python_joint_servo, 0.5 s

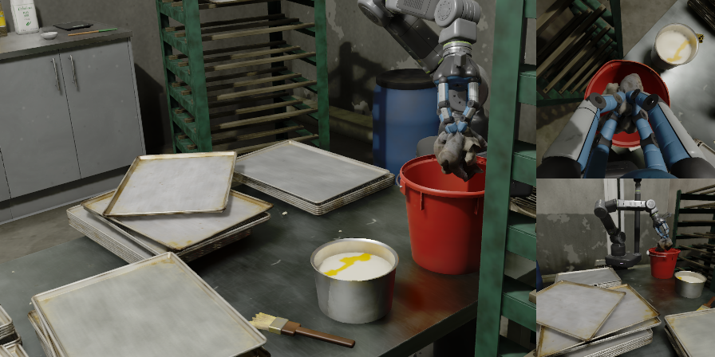R joints 11 46 117 118 121 -61 -7, 112 461 313, 5 54 -84, 65 -66 -38, 4, tips 0 -10 147, 10 -1 148, 3 10 148, -10 0 148. Camera 335 1878 777, 12 -92 -37, -99 -10 -6
arm.servo_j([0.190, 0.808, 2.038, 2.063, 2.104, -1.059, -0.124])
arm.gripper.move(0.004)
arm.move_thumb(0.000, -0.010, 0.147)
arm.move_index(0.010, -0.001, 0.148)
arm.move_middle(0.003, 0.010, 0.148)
arm.move_ring(-0.010, 0.000, 0.148)

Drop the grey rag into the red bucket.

arm.servo_j([0.148, 0.798, 1.910, 2.139, 2.050, -0.968, -0.077])
arm.gripper.move(0.000)
arm.move_thumb(0.000, 0.025, 0.119)
arm.move_index(-0.038, 0.000, 0.101)
arm.move_middle(0.000, -0.037, 0.103)
arm.move_ring(0.037, 0.000, 0.103)
